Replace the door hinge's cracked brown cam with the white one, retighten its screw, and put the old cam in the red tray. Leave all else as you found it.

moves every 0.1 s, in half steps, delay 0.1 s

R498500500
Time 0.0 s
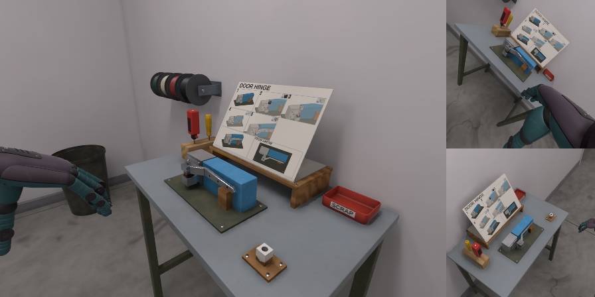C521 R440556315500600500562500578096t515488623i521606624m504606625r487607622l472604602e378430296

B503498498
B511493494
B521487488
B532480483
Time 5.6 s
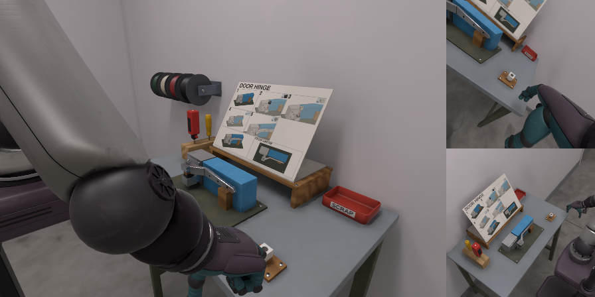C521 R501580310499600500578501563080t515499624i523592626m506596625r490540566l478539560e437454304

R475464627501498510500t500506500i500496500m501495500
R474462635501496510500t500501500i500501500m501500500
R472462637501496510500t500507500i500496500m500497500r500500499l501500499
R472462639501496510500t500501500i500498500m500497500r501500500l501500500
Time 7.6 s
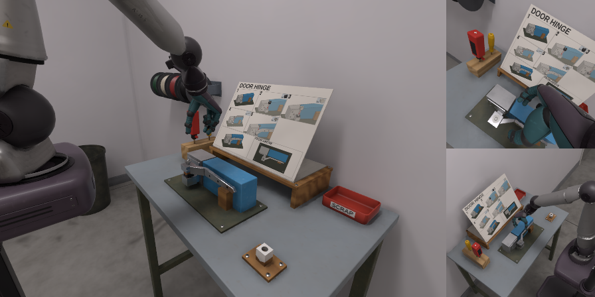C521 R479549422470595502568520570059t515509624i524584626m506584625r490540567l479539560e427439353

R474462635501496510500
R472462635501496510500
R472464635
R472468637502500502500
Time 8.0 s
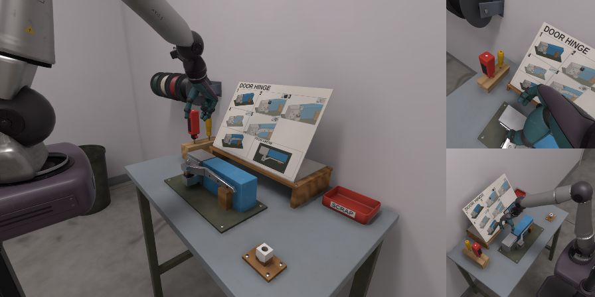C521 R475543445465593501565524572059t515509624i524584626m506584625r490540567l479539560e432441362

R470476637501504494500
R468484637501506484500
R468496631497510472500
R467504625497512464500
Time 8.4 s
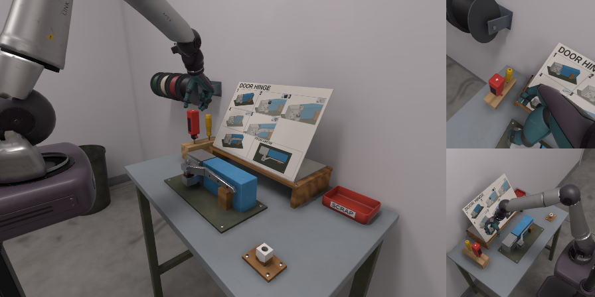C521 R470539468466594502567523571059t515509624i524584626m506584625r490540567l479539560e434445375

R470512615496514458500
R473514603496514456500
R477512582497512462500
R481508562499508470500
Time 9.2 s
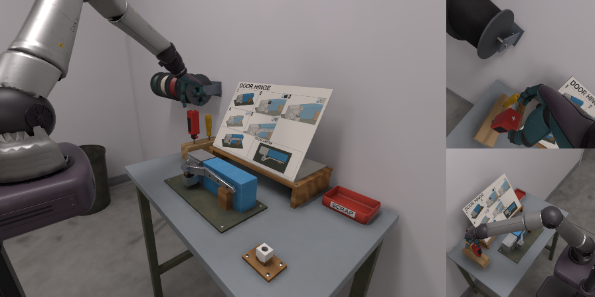C521 R464542497500600500578500563059t515509624i524584626m506584625r490540567l479539560e417454400

hold
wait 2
R499498494
R499498492
hold
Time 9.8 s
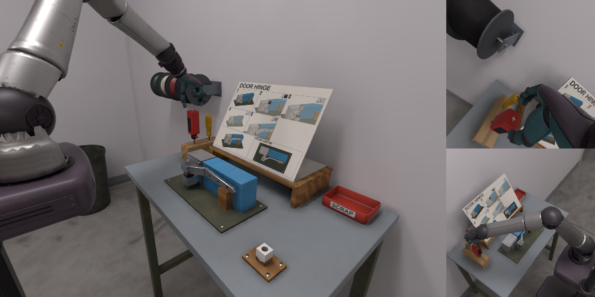C521 R464542497500600500578500563059t515509624i524584626m506584625r490540567l479539560e417454400

hold
hold
R501512492
R503530490500502502500
R503550490
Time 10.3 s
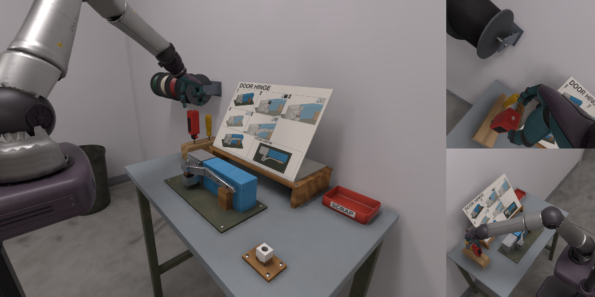C521 R464542496500600500578500563059t515509624i524584626m506584625r490540567l479539560e416454400

R503564492
R502572496
R500576496
R498570496
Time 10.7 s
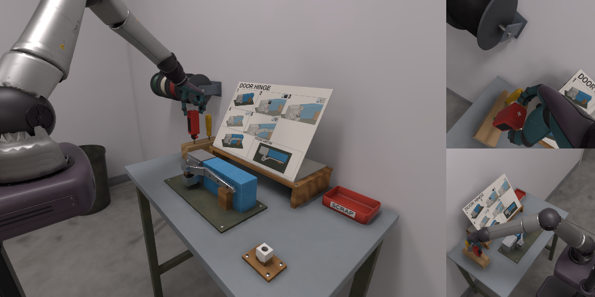C521 R465552495499600500579500562059t515509624i524584626m506584625r490540567l479539560e417457403

R498558496
R500538496
hold
hold
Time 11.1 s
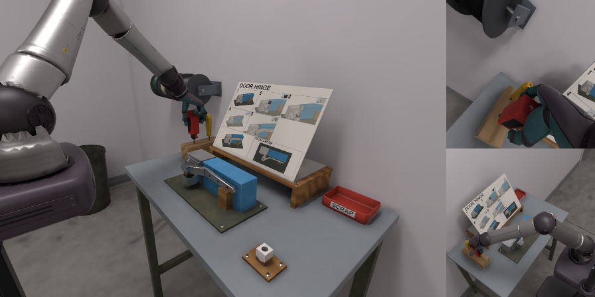C521 R464562495499600500579500562059t515509624i524584626m506584625r490540567l479539560e416461408

Rt500506500i500495500m500494500
Rt500512500i500489500m500488500
Rt500512500i500488500m500488500
Rt500511500i500488500m500488500
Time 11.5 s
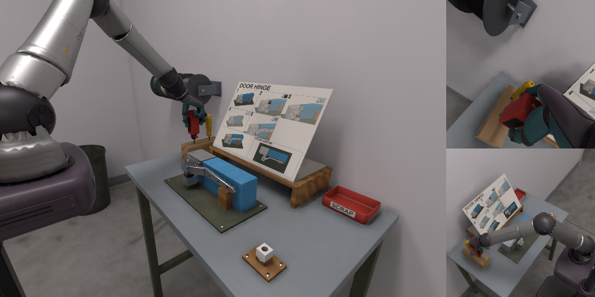C521 R464563495499600500579500562049t515515625i524579626m506578625r490540567l479539560e416461408

Rt500499500i500498500m500499500
Rt501510498i499496499m500496498r500500498l500500499
Rt502523494i499491497m499491496r500500497l500500497
Rt502530491i498487496m499487495r500500497
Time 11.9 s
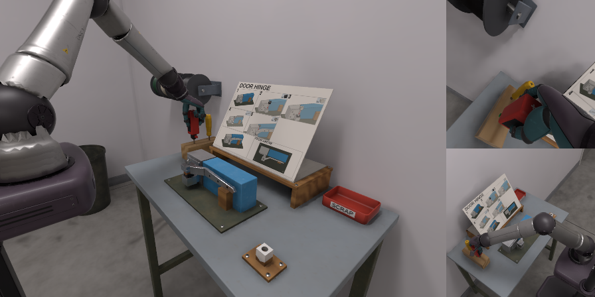C521 R464563495500600500579500562038t515519625i524572626m507572625r490540566l479539559e416461408

Rr500500497l501500497
Rt502530491i498484496m500484495r500500497
Rt502529491r500500497l501501498
Rr500500497l500500498
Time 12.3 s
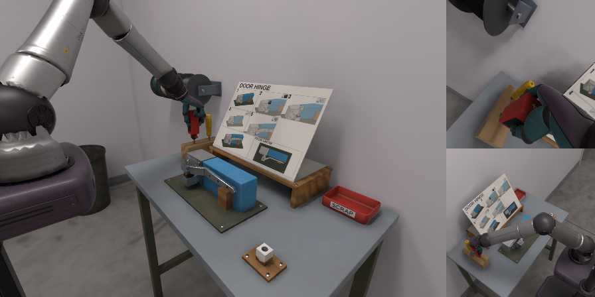C521 R464564495499600500579500562036t515521624i523572625m506572625r490540562l480539555e416461408

hold
Rr500501497l500500498
hold
hold
Rr499501498l500501499
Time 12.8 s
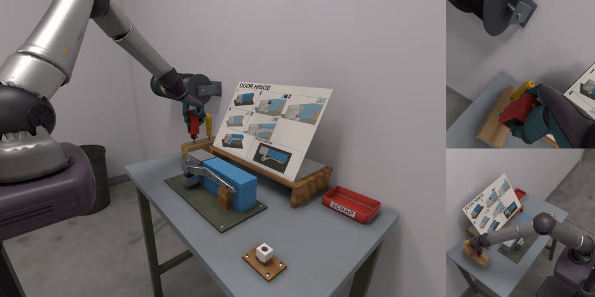C521 R464563495499600500579500562036t515521624i523572625m507572625r491541558l479540553e416461408

R500496498
hold
Rr500502499l500501499
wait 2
R500474496
R500448496
R500414496
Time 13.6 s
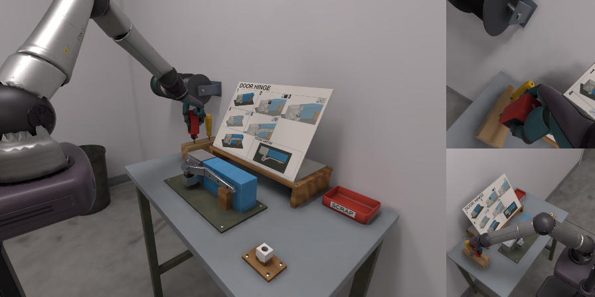C521 R464563495499600500579501562036t515521624i523572625m507572625r490543556l478541551e416461408

R500392496
R497386494
R493394487
R477412472
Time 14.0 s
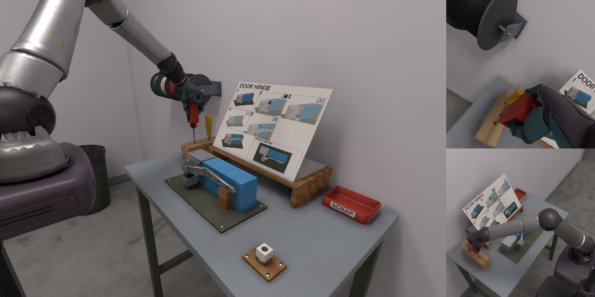C521 R465548495500600500579500562036t515521624i523572625m507572625r490543556l478541551e416455402

R468426455
R466440433502500502500
R476450416507500505500
R497466398511498509500
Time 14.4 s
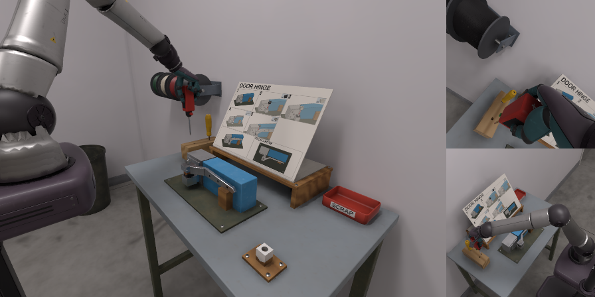C521 R460535489500600500578500562036t515521624i523572625m507572625r490543556l478541551e413448392

R514482386515498513500
R527496377517498514500
R531508377520500516500
R528534393517500514500
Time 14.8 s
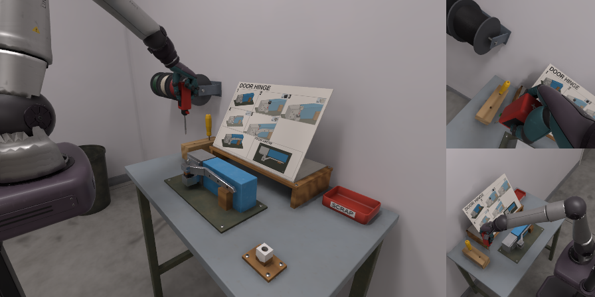C521 R461531472493599508578500563036t515521624i523572625m507572625r490543556l478541551e413440375

R524564415513500511500
R517592446
R511604469
R505592486
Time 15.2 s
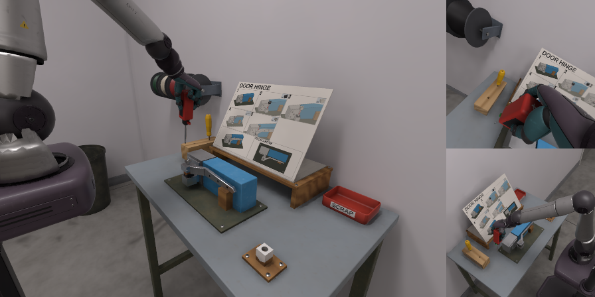C521 R465540457487598516578500563036t515521624i523572625m507572625r490543556l478541551e416439367

R503572492
R501542494
R499518494
hold
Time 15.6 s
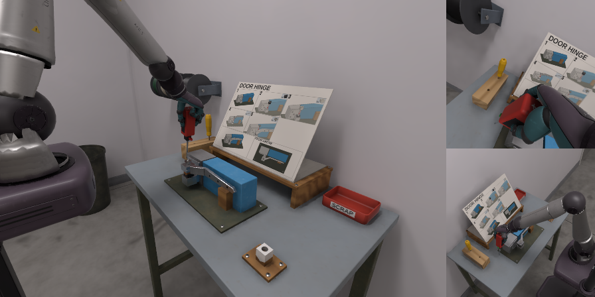C521 R466554456486598516578501563036t515521624i523572625m507572625r490543556l478541551e420441375

hold
hold
hold
R503514492502502502500
R509532487
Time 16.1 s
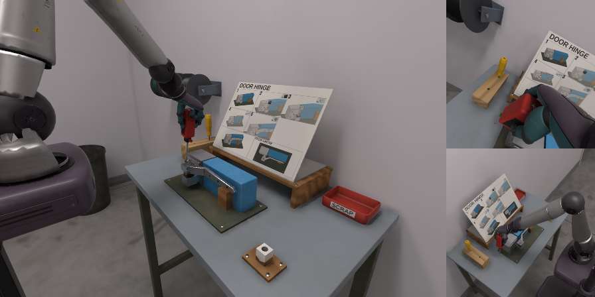C521 R466555456486598516578500563036t515521624i523572625m507572625r490543556l478541551e420442376

R512546481502502502500
R514544481
R512532479498502496500
R512518479491500493500
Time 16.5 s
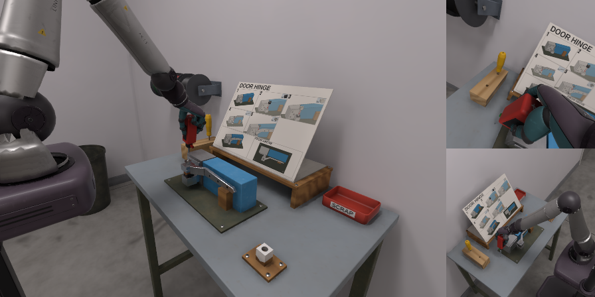C521 R468561454486597517578501562036t515521624i523572625m507572625r490543556l478541551e424443379

R510510481489500491500i499485497m499484494
R511504485489500491500
R503500494498500498500
R495490507507500505500
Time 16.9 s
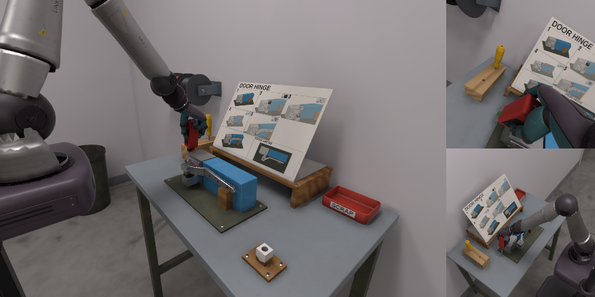C521 R470565451490599512578500562036t515521624i524572626m506572625r490543556l478541551e421444382

R487476513511500509500
R486460517513500509500
R485438513509500507500
R489416509
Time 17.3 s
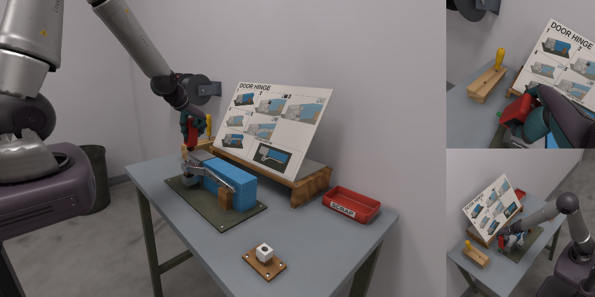C521 R468562453486598516578501562036t515521624i524572626m506572625r490543556l478541551e423444379

R494394505
R496380498
R497378486500500498500
R499388466496500496500
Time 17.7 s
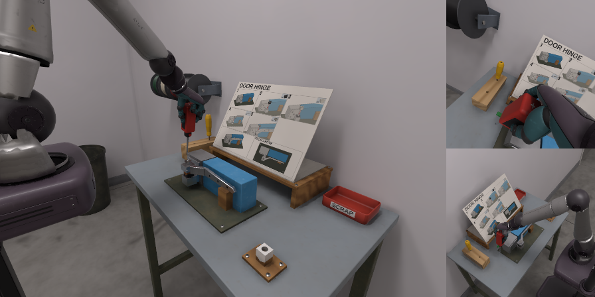C521 R467547455485597518579501562036t515521624i524572626m506572625r490543556l478541551e420439368

R502414436491500493500
R506444407485500489500
R508468387483500486500
R511480379481500486500
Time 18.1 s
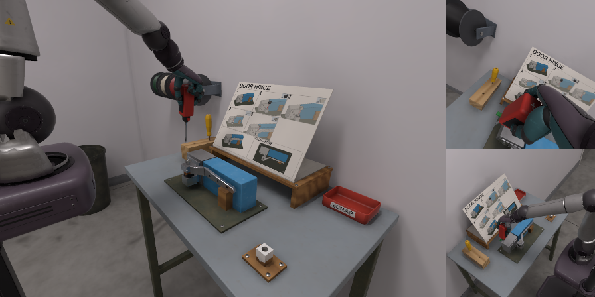C521 R467532446488598514579500562036t515521624i524572626m506572625r490543556l478541551e412436355

R510486385483500486500
R509492399485500489500
R506506429489500491500
R502520458
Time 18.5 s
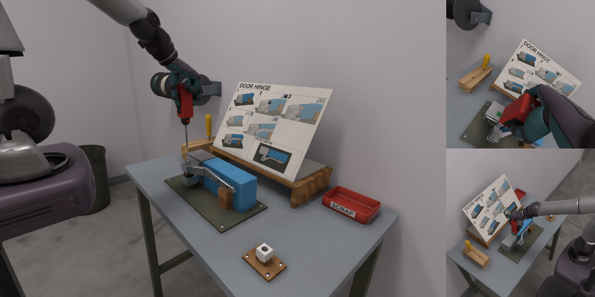C521 R469529427497600505579500562036t515521624i524572626m506572625r490543556l478541551e403436344

R500520482
R501512494
hold
hold
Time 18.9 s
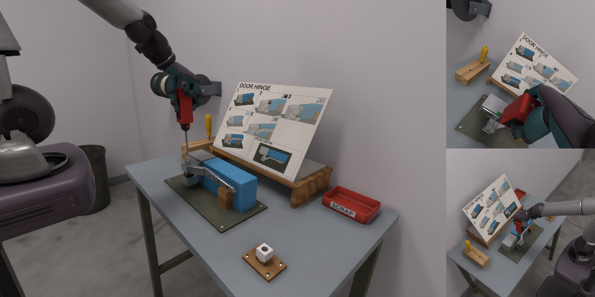C521 R470532422499600502579500562036t515521624i524572626m506572625r490543556l478541551e402436342

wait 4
R500498498
hold
hold
R500508496
R500518496502500502500
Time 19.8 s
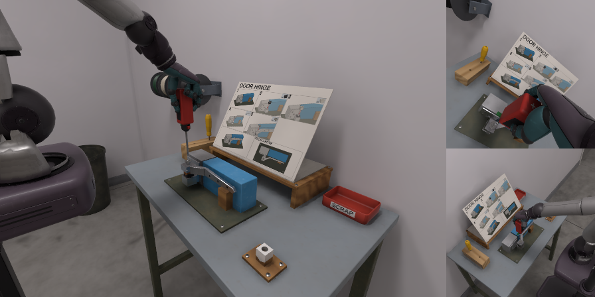C521 R470533422499600502579500562036t515521624i524572626m506572625r490543556l478541551e402436343

R500524496
R500520496502500502500
R500516496
R500514496
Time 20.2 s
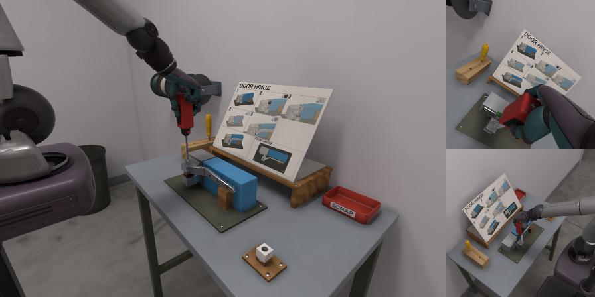C521 R470536422498600503579500562036t515521624i524572626m506572625r490543556l478541551e404436344

R500514498
R498514498
R498514498
hold
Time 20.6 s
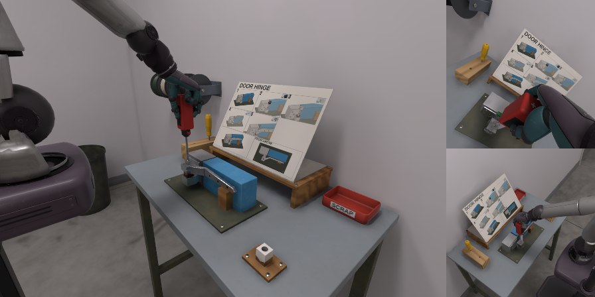C521 R470537422498600503579500561036t518521624i523572626m506571625r490543556l478541551e405436345

R498512498t495530491i500484496m500488496
Rt490530491m500490497
hold
hold
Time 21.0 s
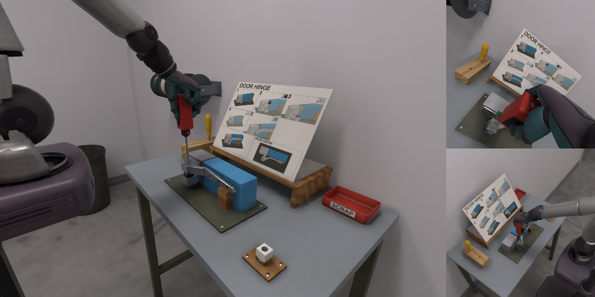C521 R470537422498600503579500561036t516520624i524571625m506571625r490543556l478541551e405436345

Ri498486497m500485495
hold
R498512496
Rt504530492m499484495
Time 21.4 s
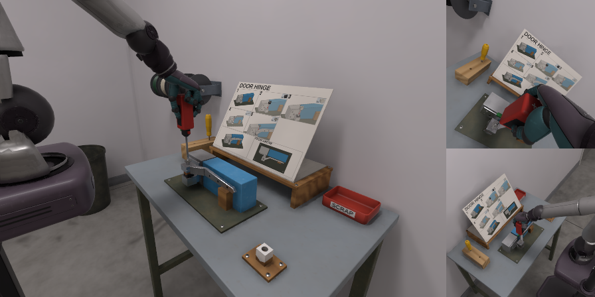C521 R470537422498600503579499562036t513521624i524571625m507572625r490543556l478541551e405436345

R498512496
hold
R500512496
hold
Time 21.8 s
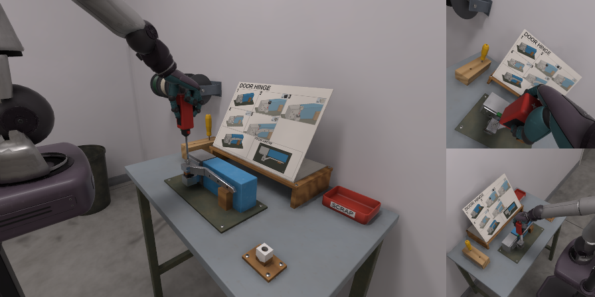C521 R470537422498600503579499562036t514520624i524571625m506572625r490543556l478541551e404436345

R500512496
hold
hold
R498512496
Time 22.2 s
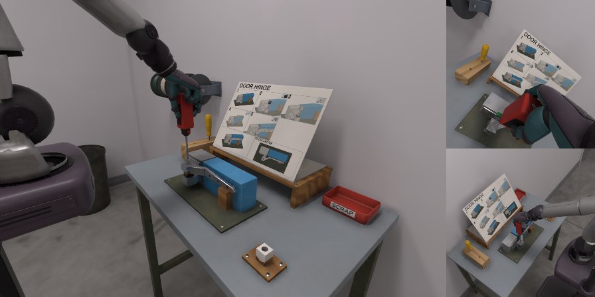C521 R470537422498600503579499562036t514520624i524571625m506572625r490543556l478541551e404436345

hold
Rt504530491
hold
hold
